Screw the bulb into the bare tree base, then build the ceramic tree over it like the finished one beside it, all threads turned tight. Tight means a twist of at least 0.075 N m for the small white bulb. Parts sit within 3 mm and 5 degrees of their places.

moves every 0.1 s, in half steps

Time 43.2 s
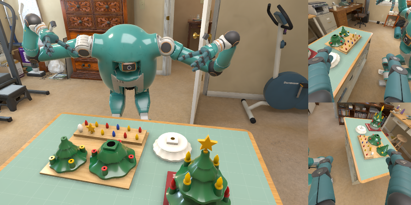C529 R394564487572553455462476411126t500425646i512574647m488574647e318585554 L539569475413540473472504596126t500575645i512426647m488426647e593599542

hold
R500494500 L500494500
R499482502e500490492 L500480500e494492490
R499466502498500499500e501478490 L499464502498500499500e491480487
R500454500e499464487 L499452502e491468487
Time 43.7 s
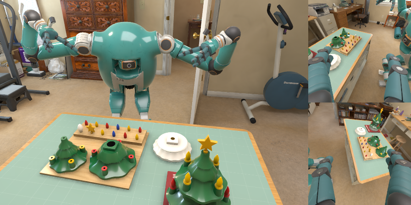C529 R394559487572553454462475411126t500425646i512574647m488574647e318583552 L539565475413540472472505596126t500575645i512426647m488426647e592597541

R499448502e499458487 L500450500e495460488
R500454500e500460492 L500454500e494462492
R500458500e499460496 L500458500e495462495
R500462500e501464498 L500462500e495464497
R500462500e501464498 L500462500e494464498
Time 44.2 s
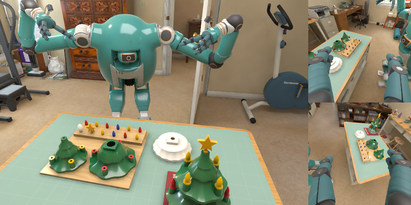C529 R394546487572553454462475411126t500425646i512574647m488574647e318571550 L539552475413540472472505596126t500575645i512426647m488426647e590586538

R500464500e500464500 L500464500e494464500
R501474498e501470502 L501476498e491472504
R501492498502500501500e501486502 L501494498502500501500e493488504
R501502498e502496499
hold
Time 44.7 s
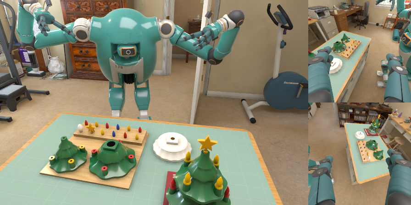C529 R394541487572553455462476411126t500425646i512574647m488574647e319566550 L539547475413540473472504596126t500575645i512426647m488426647e589581539

L500496500
hold
hold
B504503500
B511509500
B519515500
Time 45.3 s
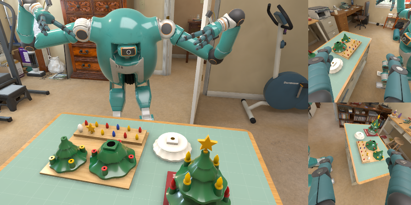C529 R395541486572553455462476411126t500425646i512574647m488574647e321566548 L540547473413540473472505596126t500575645i512426647m488426647e590580537

B527521499
B533527499
B538531500
B540533500
B541533499
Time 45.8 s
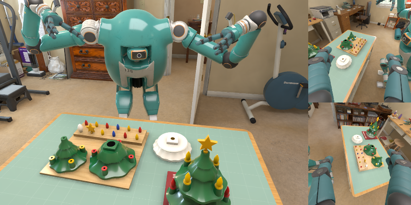C529 R412541468572553455462476411126t500425646i512574647m488574647e337566531 L557547456413540473472504596126t500575645i512426647m488426647e607580520

B541533499
B539531499
B535528500
B530524500
B523518500
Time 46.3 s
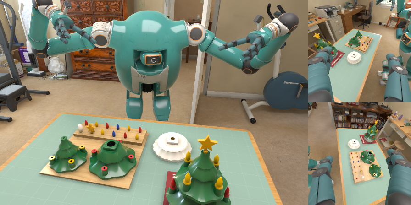C529 R430541449571553455461476411126t500425646i512574647m488574647e355566512 L576547436413540473472504596126t500575645i512426647m488426647e625580500

B515512499
B507506500
hold
hold
hold
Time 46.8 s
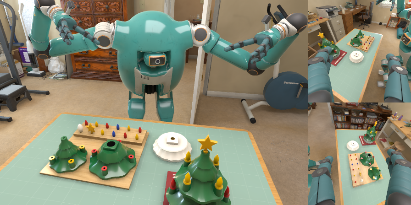C529 R434541445571553455461476411126t500425646i512574647m488574647e359566509 L579547433413540473472504596126t500575645i512426647m488426647e629580496

hold
hold
hold
hold
E496502
E476514
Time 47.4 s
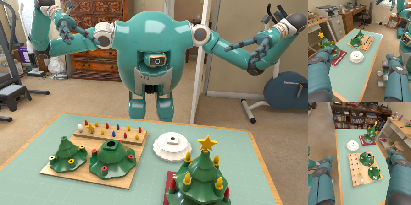C529 R434541445571553455461476411126t500425646i512574647m488574647e359566509 L579547433413540473472504596126t500575645i512426647m488426647e629580496

E445532
E414550
E398559
E401557
E425543
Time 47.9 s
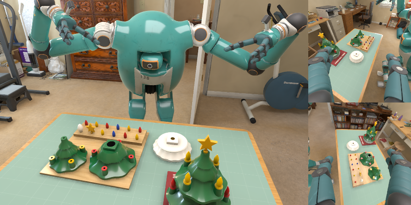C529 R434541445571553455461476411126t500425646i512574647m488574647e359566509 L579547433413540473472504596126t500575645i512426647m488426647e629580496

hold
hold
hold
hold
hold
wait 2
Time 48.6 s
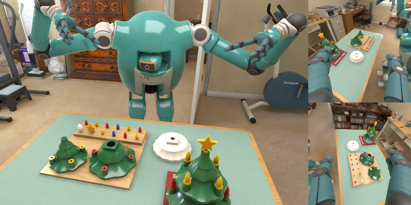C529 R434541445571553455461476411126t500425646i512574647m488574647e359566509 L579547433413540473472504596126t500575645i512426647m488426647e629580496

R499506498497494503500t500507500i500493500m500493500
R496514495494486506500t500512500i500488500m500488500
R495522491492478509500t500511500i500489500m500489500
R495528491490472509500t500509499i500490499m500490499
R492530490487470513500t500507500i500489500m500489500
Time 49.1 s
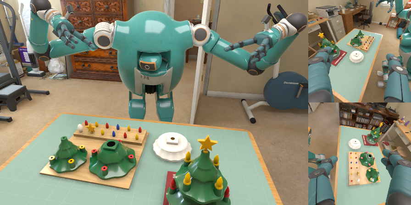C529 R433545444574555461475470408108t500437646i512562647m488562647e359568507 L579547433413540473472504596126t500575645i512426647m488426647e629580496

R492530490487470513500t500506500i500489500m500489500
R494532489487470513500t500506500i500488500m500488500
R494532489487470513500t500507500i500489500m500489500
R494532489488470514500t500507500i500489500m500489500
R494530489488468514500t500508500i500488500m500488500
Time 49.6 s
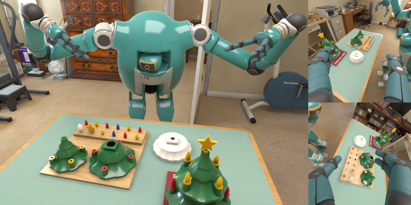C529 R431555442577561479510457410079t500448646i512544647m488544647e360569502 L579547433413540473472504596126t500575645i512426647m488426647e629580496

R494530489487468513500t500508500i500488500m500488500
R494530489487470513500t500509500i500488500m500488500
R494530489485470513500t500509500i500488500m500488500
R494530489485470513500t500509500i500495500m500495500
R494532489487470513500t500512500i500494500m500494500
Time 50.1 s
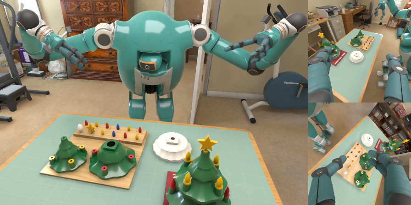C529 R430562440574567492538449423052t500459646i512528647m488528647e361568497 L579547433413540473472504596126t500575645i512426647m488426647e629580496

R494532489488468514500t500512500
R494530489488468514500i500499500m500499500
R495530491487470513500t500507498i500493498m500493498
R497532490487470513500t500504500i500499500m500499500
R497532490487470513500t500507498i500495499m500495499
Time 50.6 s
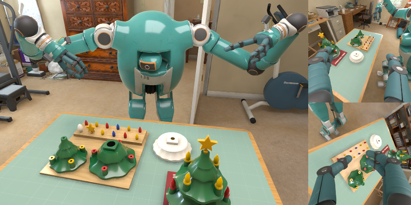C529 R428572437565576505565448444033t500473645i512523646m488523646e362566491 L579547433413540473472504596126t500575645i512426647m488426647e629580496

R494530489487470513500t500512497i500492498m500492498
R494530489487468513500t500500501i500502500m500502500e501478483
R496530489486468515500i500504501m500504501e496462489
R497530490486470515500t500494502e498470488
R495532491487470513500e503488484
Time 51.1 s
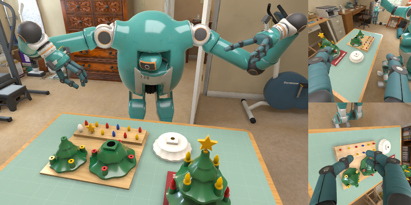C529 R427581434551585514585453477030t500476646i512523646m488523646e362560486 L579547433413540473472504596126t500575645i512426647m488426647e629580497

R495532491487470513500e506496481
R497530490487470513500e503484484
R498530492487468513500e499470490
R498530492487468513500e502480487
R495530491487470513500
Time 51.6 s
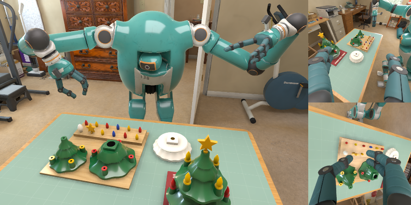C529 R425589432537591516592461506031t500475646i512524647m488524647e363555482 L579547433413540473472504596126t500575645i512426647m488426647e629580496

R495532491487470513500
R497534490487470513500
R497532490485468513500
R496530493485468513500
R496530493487470513500
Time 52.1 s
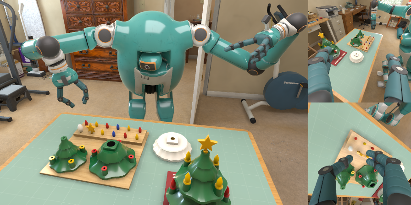C529 R424598430521597513589475538032t500475646i512524647m488524647e365558478 L579547433413540473472504596126t500575645i512426647m488426647e629580496

R495532491487470513500
R496532493487468513500
R498532492487470513500
R498530492487472513500
R496528493489472512500
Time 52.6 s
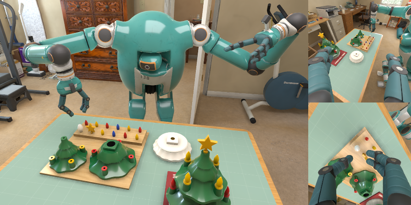C529 R422608427505600505574493567032t500475646i512524647m488524647e366561476 L579547433413540473472504596126t500575645i512426647m488426647e629580496

R496522495490478509500
R497516497494486506500
R499508498497492503500
R500502500
hold
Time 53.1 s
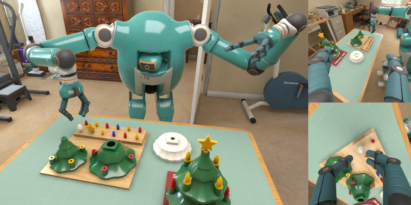C529 R422611426500600500565500576032t500475646i512524647m488524647e366562476 L579547433413540473472504596126t500575645i512426647m488426647e629580496

hold
hold
R502512499
R502526499
R503534501
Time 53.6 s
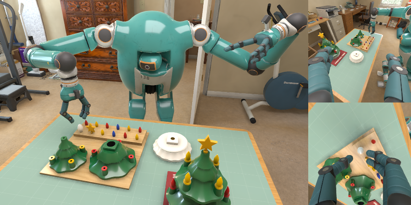C529 R422615426500600500565500576032t500475646i512524647m488524647e366563476 L579547433413540473472504596126t500575645i512426647m488426647e629580496

R502536499
R502538499
R500536500
R500528500
R500522500t500505500i500496500m500496500
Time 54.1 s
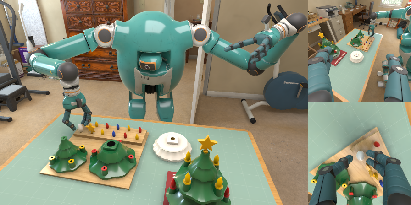C529 R422624426500600500565500576031t500475646i512524647m488524647e367568477 L579547433413540473472504596126t500575645i512426647m488426647e629580496

R500514500i500495500m500495500
R500508500t500505500i500495500m500495500
R500504500t500505500i500495500m500495500
Rt500505500i500495500m500495500
Rt500505500i500495500m500495500
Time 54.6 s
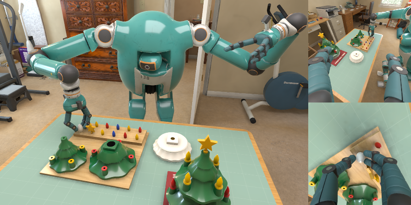C529 R422626426500600500565500576016t500483646i512517647m488516647e367569477 L579547433413540473472504596126t500575645i512426647m488426647e629580496

Rt500505500i500495500m500495500
Rt500501500i500499500m500499500
Rt500504498i500497499m500497499
Rt500508497i500495498m500495498
Rt500510496i500493497m500493497
R500498500
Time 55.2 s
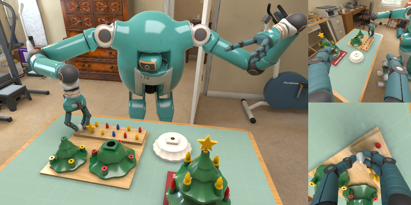C529 R422626426500600500565500576013t500485646i512515647m488515647e367569477 L579547433413540473472504596126t500575645i512426647m488426647e629580496

R500482500i500492497m500493497
R500464500m500493498
R504446501
R512436498
R535432493500498500500e516478459
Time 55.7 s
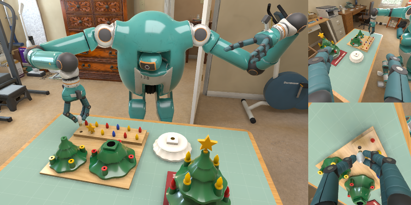C529 R424613426500600500565500576013t500485646i512515647m488514647e367564475 L579547433413540473472504596126t500575645i512426647m488426647e629580496

R561438486502494499500e528472436
R580462482502492499500e542484423
R592484480500490500500e556500419
R599496480500490500500e566502418
R599498480501490497500e566500426
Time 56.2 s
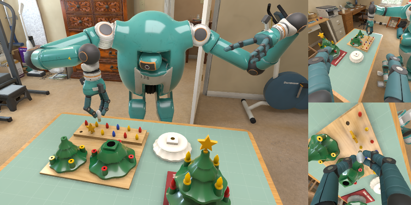C529 R446606422499600500559500581013t500485646i512515647m488514647e380561455 L579547433413540473472504596126t500575645i512426647m488426647e629580496

R598498479501490497500e571490428
R598498479499490498500e578496435
R599500480499490498500e579490440
R599500480499490498500e583490446
R596498479500490500500
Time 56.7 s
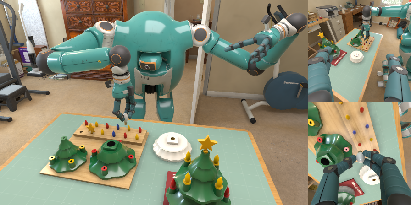C529 R476606415500600501550500587013t500485646i512515647m488514647e402559437 L579547433413540473472504596126t500575645i512426647m488426647e629580496

R596498479500490500500
R598498479499490498500
R599498480499490498500
R599498480499490498500
R596500479499490498500
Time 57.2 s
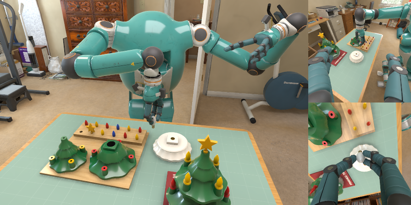C529 R500605410500600501542499591013t500485646i512515647m488514647e428560428 L579547433413540473472504596126t500575645i512426647m488426647e629580496

R592500480497492499500
R585498483498492501500
R565498487500494500500
R541500491499496498500
R520500496
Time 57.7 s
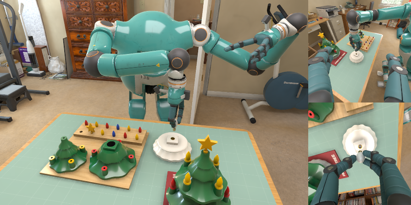C529 R520605406500600501536499593013t500485646i512515647m488514647e449557427 L579547433413540473472504596126t500575645i512426647m488426647e629580496

hold
hold
hold
hold
R496512501
R491524505
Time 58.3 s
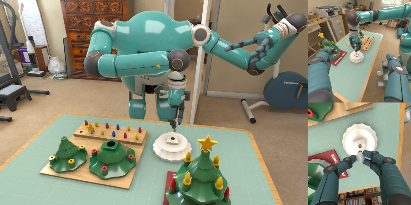C529 R520607406500600500536500593013t500485646i512515647m488514647e449558427 L579547433413540473472504596126t500575645i512426647m488426647e629580496

R493530504
R496532501
R498530501
R500524500
R500518500
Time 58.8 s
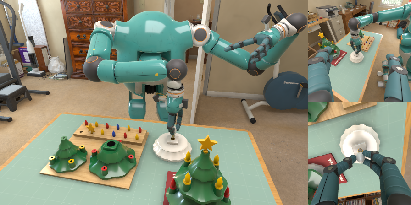C529 R520614407500600500536500593013t500485646i512515647m488514647e448562428 L579547433413540473472504596126t500575645i512426647m488426647e629580496

R500514500
R500510500
R500506500
R500502500
R500502500
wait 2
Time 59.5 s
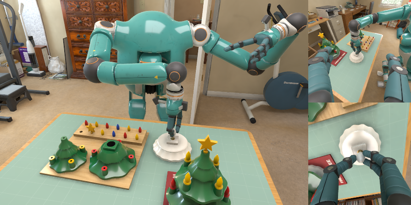C529 R519616407500600500536500593013t500485645i512515647m488514647e447564428 L579547433413540473472504596126t500575645i512426647m488426647e629580496

R500502500501542502500
R498502501501582502500e501506502
R498502501500596500500
R499502503502598499500
R501502502502598499500
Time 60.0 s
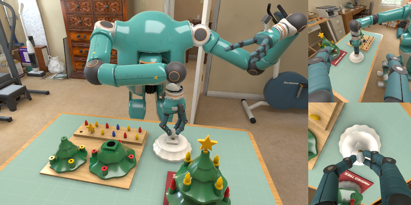C529 R519616407500600500591500542013t500485645i512515647m488514647e447566429 L579547433413540473472504596126t500575645i512426647m488426647e629580496

R501502502503598501500
R501502502503600501500
R501502502502600499500
R501502502500598500500
R503504501501598502500e505506503
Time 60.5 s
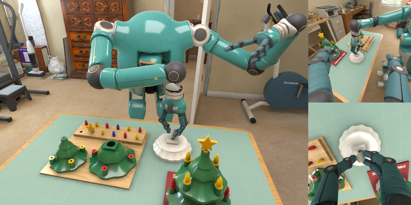C529 R519616407500600500591500460013t500485645i512515647m488514647e449571431 L579547433413540473472504596126t500575645i512426647m488426647e629580496

R503502501503598501500e501492497
R503502501502598499500
R504504501500598500500
R504502501500598500500e502498499
R504502499502598499500
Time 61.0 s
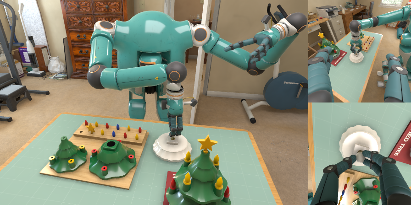C529 R519616408500600500522500402013t500485646i512515646m488514646e449571431 L579547433413540473472504596126t500575645i512426647m488426647e629580496

R504502499502598499500e505504503
R504502499502598499500e499494498
R503504497502598499500
R503502497501600502500e507506502
R503502497501600502500e504494499
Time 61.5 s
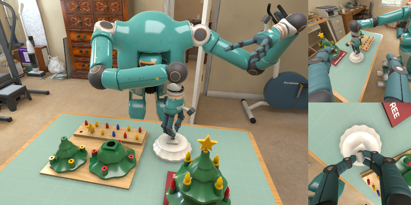C529 R520616408500600500434500425012t500485646i512514646m488514646e450572431 L579547433413540473472504596126t500575645i512426647m488426647e629580496

R503502495500598500500
R503502495502590499500e503506503
R501502496502558499500
hold
R501502497
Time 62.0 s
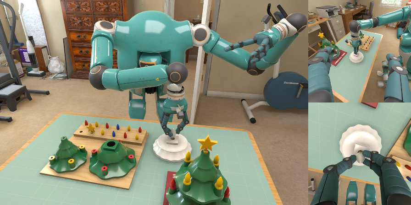C529 R520616408500600501402500478012t500485645i512515646m488514647e450572431 L579547433413540473472504596126t500575645i512426647m488426647e629580496

hold
Rt500507497i500495498m500495498
Rt500502499i500498499m500498499
Rt500499500i500501500m500501500
R501500497t500498500i500502500m500502500
R501500497498492501500t500497500i500503500m500503500
R499500498498456501500t500496500i500504500m500504500
R500500500499418498500t500495500i500504500m500505500
R500500500499402498500
